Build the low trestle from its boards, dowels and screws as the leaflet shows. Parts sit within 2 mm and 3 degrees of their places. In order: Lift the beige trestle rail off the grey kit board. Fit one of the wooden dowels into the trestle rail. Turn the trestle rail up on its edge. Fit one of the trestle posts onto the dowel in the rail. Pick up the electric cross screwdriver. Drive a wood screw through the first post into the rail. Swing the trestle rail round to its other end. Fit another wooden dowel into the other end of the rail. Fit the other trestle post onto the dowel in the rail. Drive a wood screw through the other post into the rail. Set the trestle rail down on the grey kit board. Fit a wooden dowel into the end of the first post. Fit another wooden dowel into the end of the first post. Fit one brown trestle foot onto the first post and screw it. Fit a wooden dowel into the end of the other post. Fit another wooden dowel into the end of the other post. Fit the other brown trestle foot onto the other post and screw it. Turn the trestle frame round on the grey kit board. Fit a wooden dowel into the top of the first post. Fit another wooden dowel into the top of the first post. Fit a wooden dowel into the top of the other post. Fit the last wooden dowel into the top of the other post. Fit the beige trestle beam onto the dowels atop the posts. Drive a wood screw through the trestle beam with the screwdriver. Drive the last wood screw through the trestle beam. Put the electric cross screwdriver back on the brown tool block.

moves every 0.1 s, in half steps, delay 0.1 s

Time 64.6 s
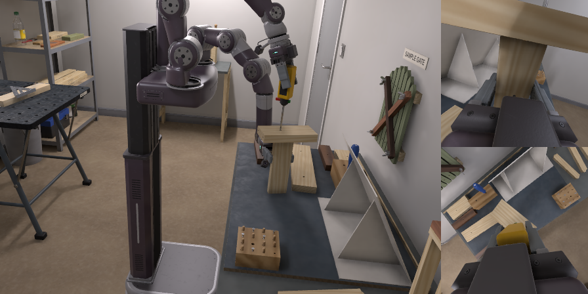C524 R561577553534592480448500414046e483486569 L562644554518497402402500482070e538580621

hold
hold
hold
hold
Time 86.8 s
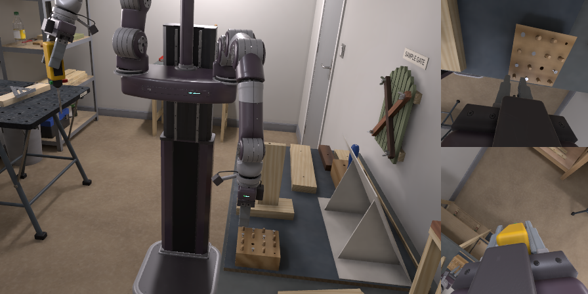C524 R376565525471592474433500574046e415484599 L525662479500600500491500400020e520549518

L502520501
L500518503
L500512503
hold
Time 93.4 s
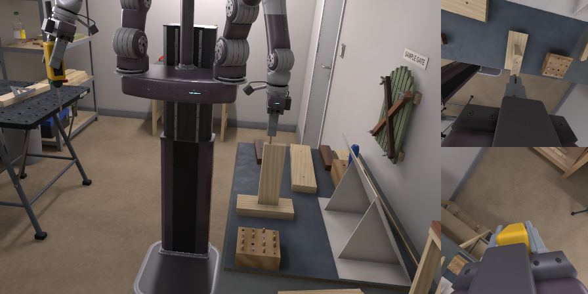C524 R376565525471592474433500574046e415484599 L544609526500600500493500400000e529493558

hold
L500500503
L500506503
L500514503
L500516503
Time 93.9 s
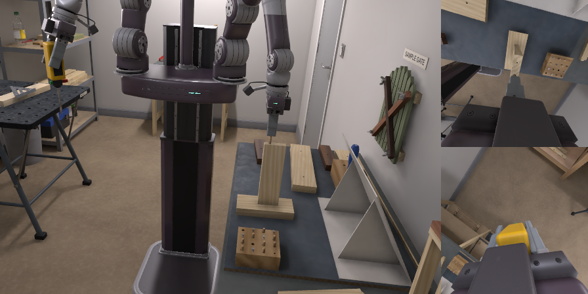C524 R376565525471592474433500574046e415484599 L544610526500600500493500400000e530493557

L500518503
L500526503
L500530503
L500532503
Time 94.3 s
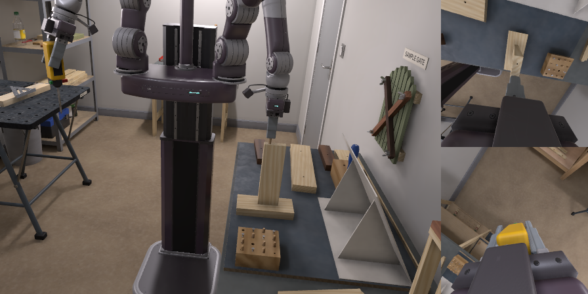C524 R375565525471592474433500574046e415484599 L544612526500600499493499400000e530495556

L500534503
L500532503
hold
hold
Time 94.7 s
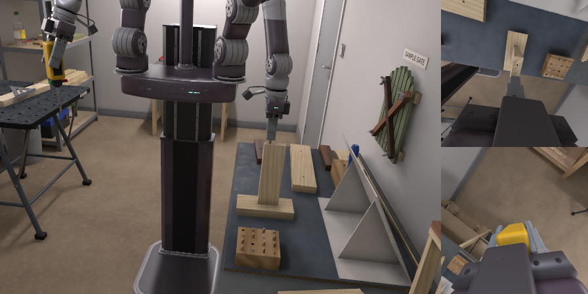C524 R375565526471592474433500574046e415484599 L544613526500600498493498400000e531496555

hold
L497500503
L495472512503504503500
L497458540500518500500
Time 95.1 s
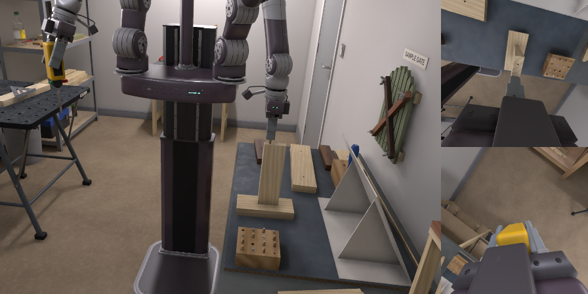C524 R376565525471592474433500574046e415484599 L544613526500600499493499400000e531495555

L505460576498534499512
L532480600498546499500
L565500605500552497515
L587514598500552497500
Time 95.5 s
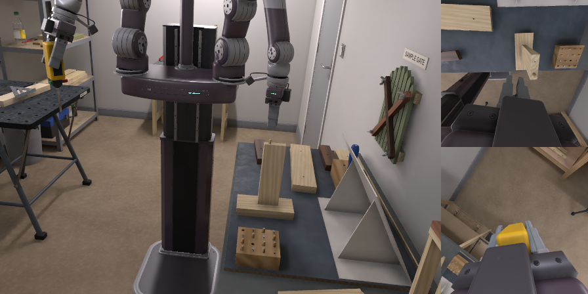C524 R375565525471592474433500574046e415484599 L548607541500600498467498406024e529489567

L595522592501550496513
L599526590501546496500
L598528589502544494513
L598532589502544494500
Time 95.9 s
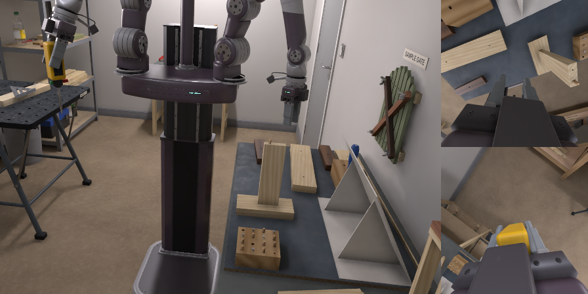C524 R376565525471592474433500574046e415484599 L567611560501600497436498423050e541490576

L599534587502544491513
L600538583504544493500
L600542580504542493512
L601546576504540493500
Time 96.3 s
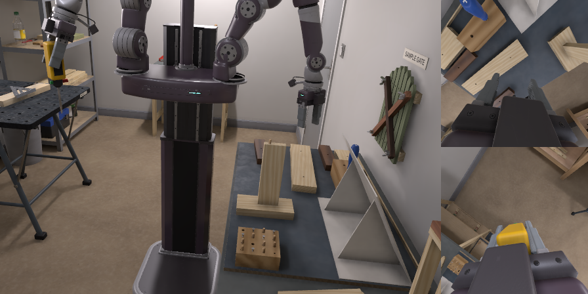C524 R376564525471592474433500574046e415484599 L588619577503600497415501447075e557497584

L602548574505538494513
L601550573505538494500
L599554569505536494505
L599560563505534494500
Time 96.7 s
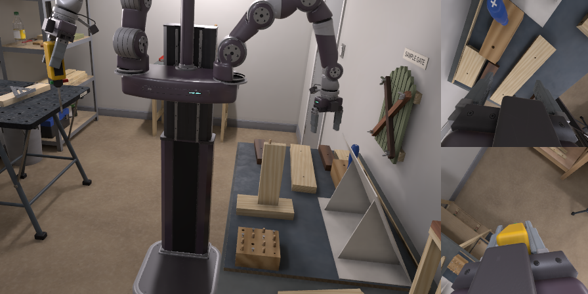C524 R376564525471592474433500574046e415484599 L609629592505600497404504472094e571510594

L599564560504532495500
L596570555502530494500
L592576549502526494500
L586582541505522494500
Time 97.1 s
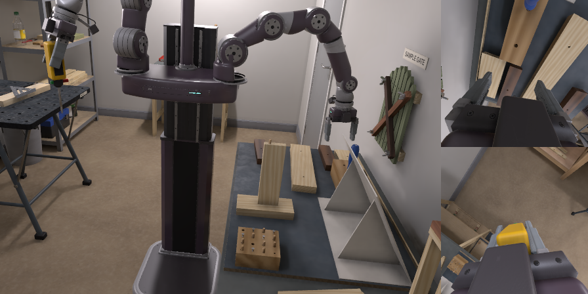C524 R376564525471592474433500574046e415484599 L629644604506600498400506495094e583528601

L580586533504518495500
L567584521504512495500
L550574512501508496500
L529544504
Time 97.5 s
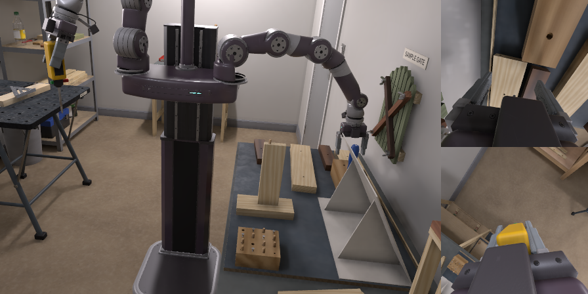C524 R376564525471592474433500574046e415484599 L645661611507600499400507507094e590554605

L510516501
hold
hold
hold
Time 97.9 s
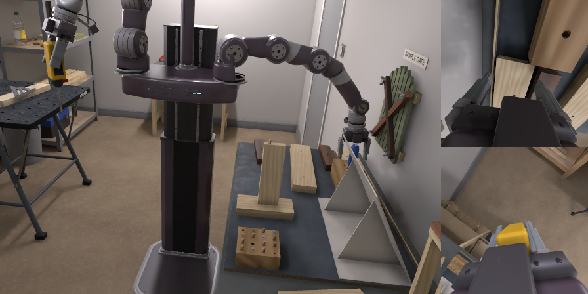C524 R376564525471592474433500574046e415484599 L647665611508600499401508508094e590564605

hold
hold
L498498499
hold
hold
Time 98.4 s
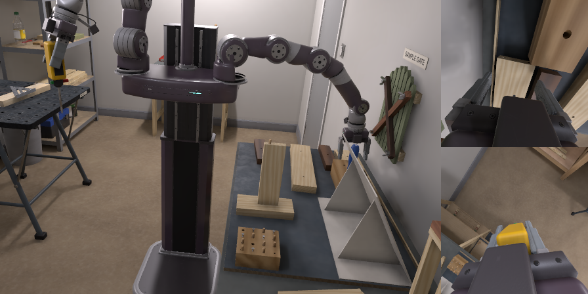C524 R376564525471592474433500574046e415484599 L647665611508600499401508508094e590564605

hold
L501514496
L502528491501500498500
L501532493
L501524498
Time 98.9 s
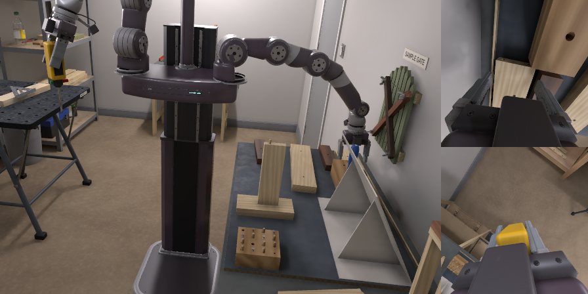C524 R376564525471592474433500574046e415484599 L648668610508600499401508508094e590567605

L500520500
L500520500
L500520500
L499520502
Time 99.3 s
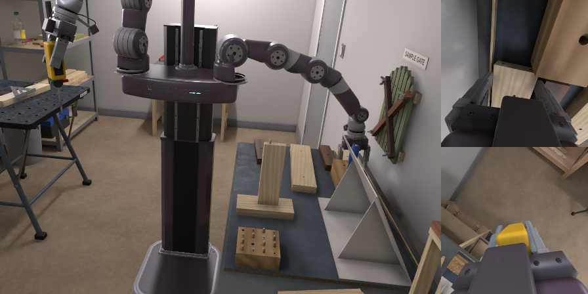C524 R376564525471592474433500574046e415484599 L648674610509600500401509508094e589574604

hold
L498504499
L498498499
L497498500500500500460
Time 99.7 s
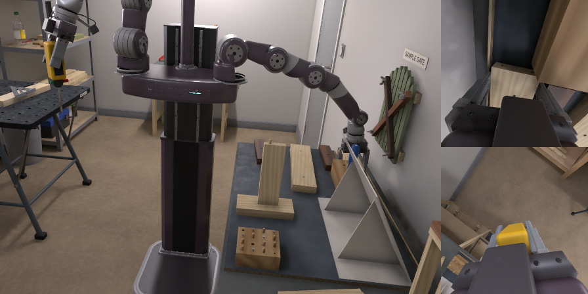C524 R376564525471592474433500574046e415484599 L649677610509600500401509508094e588578604

L497496500500500500460
L497498500500500500490
L497498500500500500490
L497498500500500500490
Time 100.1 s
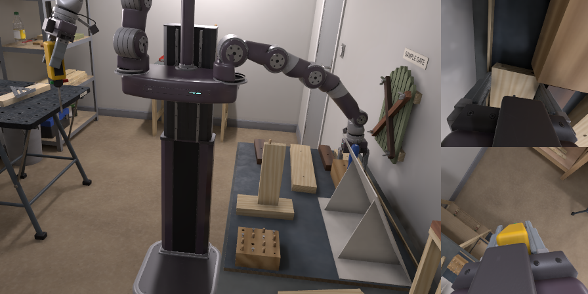C524 R376564525471592474433500574046e415484599 L649676610509600500401509508090e588578604

hold
hold
hold
hold
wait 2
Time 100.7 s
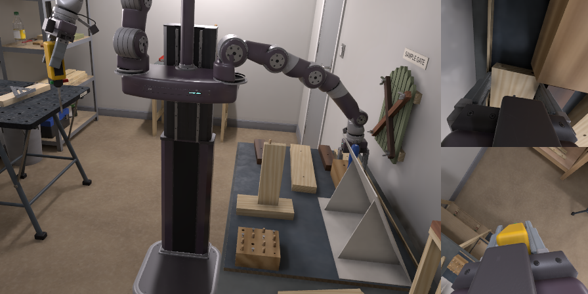C524 R376564525471592474433500574046e415484599 L648676610509600500401509508090e588578604

L497480500
L497460500
L496444505503502500500
L486438509506510502500
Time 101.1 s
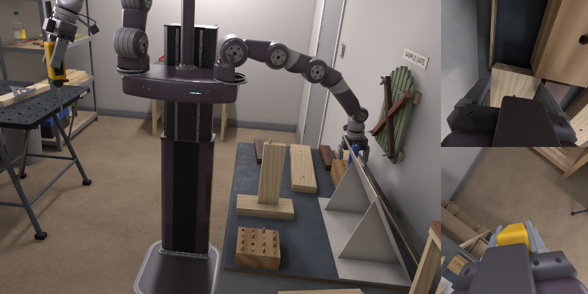C524 R376564525471592474433500574046e415484599 L648672610509600499401509508090e589573604

L466432523512528508500
L444428533516542512500
L421422521515544519500
L402420496510538525500
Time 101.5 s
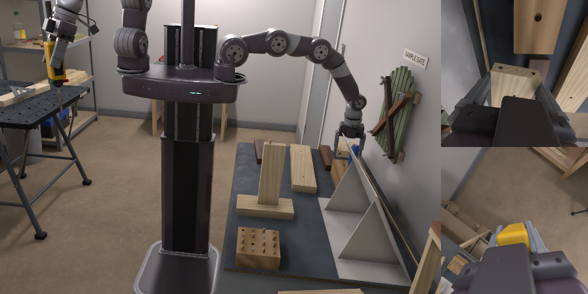C524 R376564525471592474433500575046e415484599 L640658615504600506404502529090e590554605

L396424464503528527500
L398432440497518527500
L405436424497512524500
L412438415497508521500
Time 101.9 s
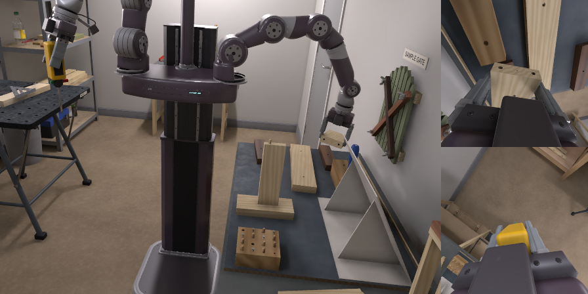C524 R376564525471592474433500575046e415484599 L619644606488599508412486546090e585534600

L418440409497508519500
L421440409497510516500
L421440409497514513500
L422440407496516510500
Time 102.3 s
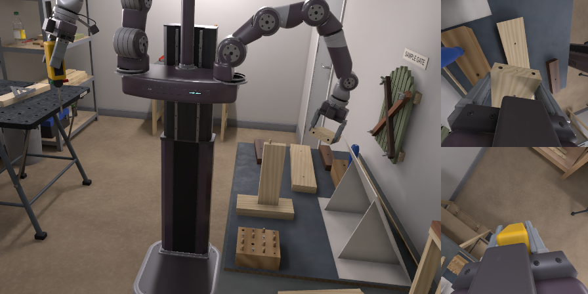C524 R376564525471592474433500575046e415484599 L602631587477597507418477552090e578520589

L422440407499520507500
L421442409500522506500
L419442413499528504500
L418444414499532502500
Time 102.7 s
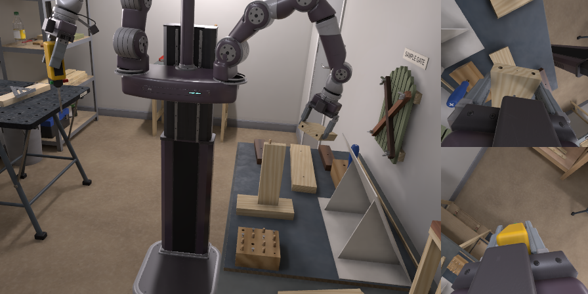C524 R376565525471592474433500575046e415484599 L587620568474596510428474564090e567509577

L414444416498536499500
L413446418497538497500
L410446421494542495500
Re500502500 L409450422492546493500e418458473
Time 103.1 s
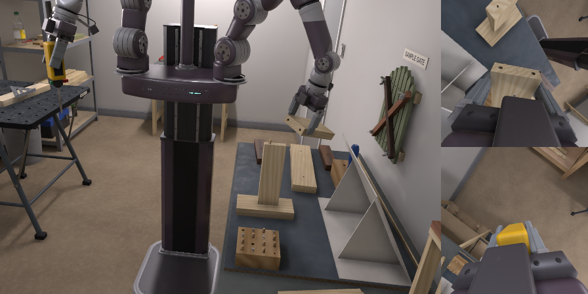C524 R376565525471592474433500575046e415484599 L569609550480597515447476582090e551499567

L407454421492550491500
L407458418488552489500
L405466417485550490500
L407474415484548491500
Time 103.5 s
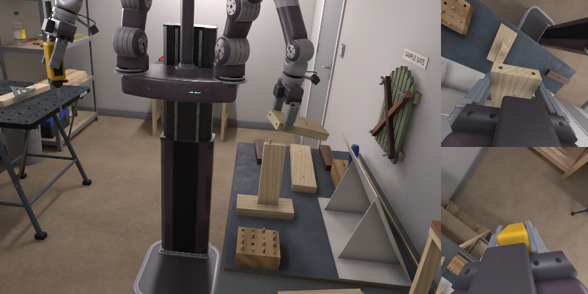C524 R376565525471592474433500575046e415484599 L550600533493599513479485597090e534491563

L411490411484540494500
L421508409483532495500
L438524422486518498500
L458530439492508501500
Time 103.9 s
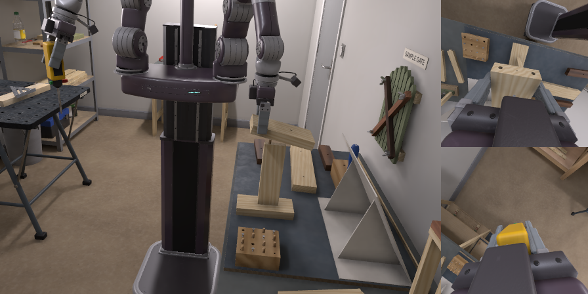C524 R375565525471592474433500574046e415484599 L533600514501600504505496600090e522491558

L478524462494502500500
L489512479
L495502493497500500500
L497498500
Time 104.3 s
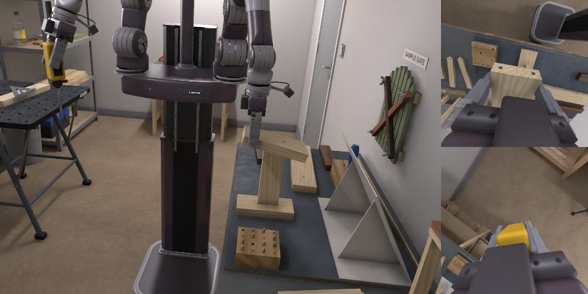C524 R376565525471592474433500574046e415484599 L529605507500600501507499600090e520495551

hold
hold
hold
hold
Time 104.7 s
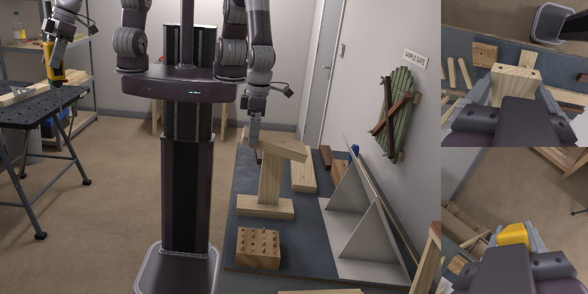C524 R376565525471592474433500574046e415484599 L528605507500600501507499600090e520496551

hold
L502496507
hold
hold
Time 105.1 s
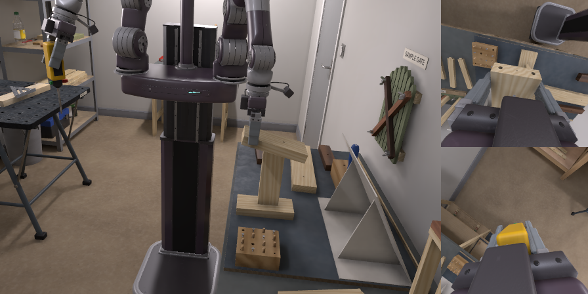C524 R376565525471592474433500574046e415484599 L529605507500600501507499600090e520496551

L502496501500500497500
hold
L499498507500500497500
L501498533498500487500
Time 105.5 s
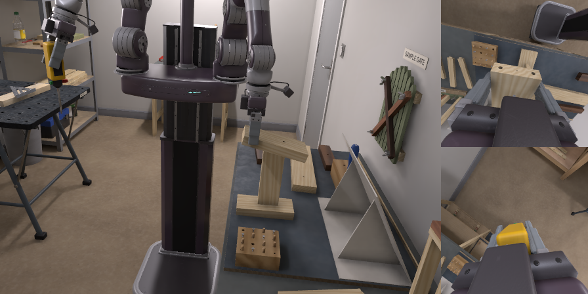C524 R376565525471592474433500574046e415484599 L529605507500600501507499600090e520496551

L505498561497500479500
L506500575497500473500
L506500575498500475500
L504502559500500482500
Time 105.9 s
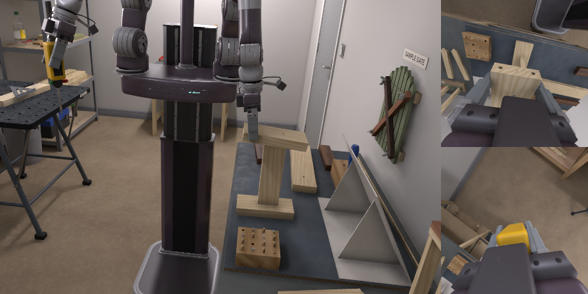C524 R376565525471592474433500575046e415484599 L530606519515599499507500600090e517492557

L504504541
L503508521
L502512510
L502512504
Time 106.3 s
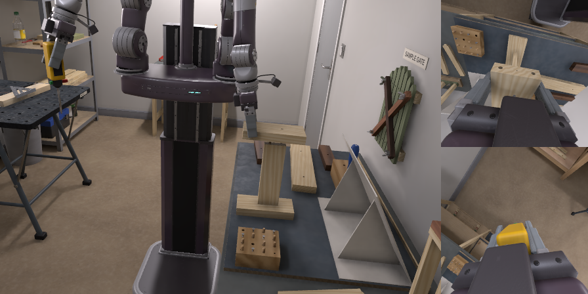C524 R376565525471592474433500574046e415484599 L530607526520598499506500600090e515491560

L500512506500500497500
L499512504
L500510503
hold
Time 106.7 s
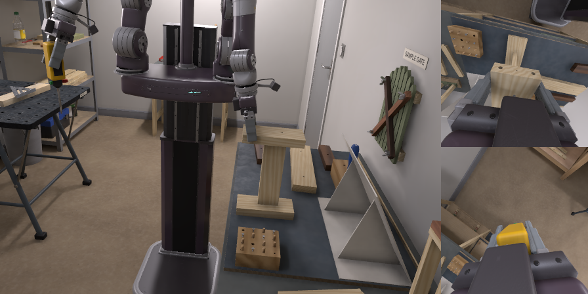C524 R376565525471592474433500574046e415484599 L530611526522598499506499600090e515493558

hold
L499500502
hold
hold
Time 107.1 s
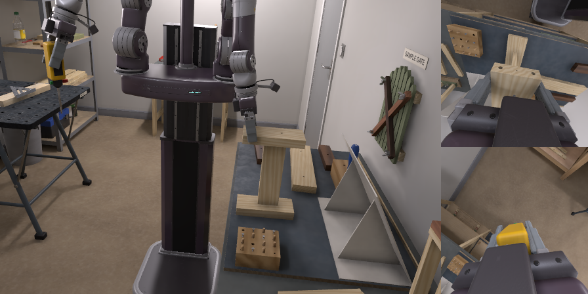C524 R376565525471592474433500574046e415484599 L530611526522598499506500600090e515494558

hold
L500498503500500503510
hold
hold
hold
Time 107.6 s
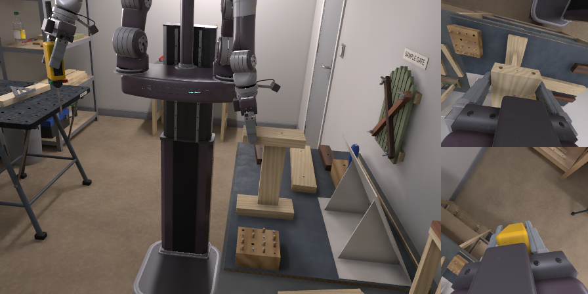C524 R376565525471592474433500574046e415484599 L530611526521598499506500600094e515493558

L503500503
L521502500501500508500
L541504499501500514500
L552506498500500518500
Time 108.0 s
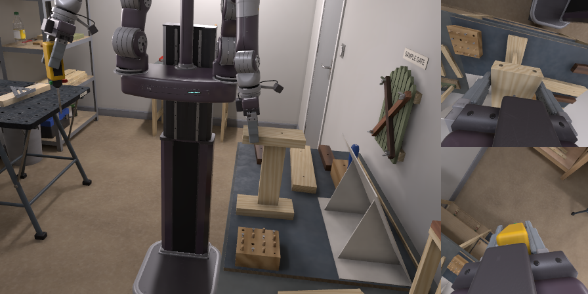C524 R375565525471592474433500574046e415484599 L533611526517599500506499600094e517494557

L555506498500500518500
L554506499501500517500
L548506500500500516500
L528502501499500510500
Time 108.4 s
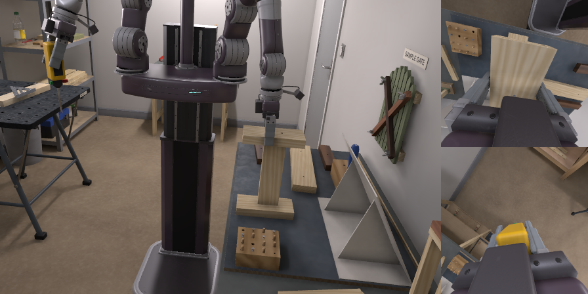C524 R376565525471592474433500574046e415484599 L544613526504600500506499600094e528495555

L510498501
hold
L497498503501500498460
L497498503500500500460
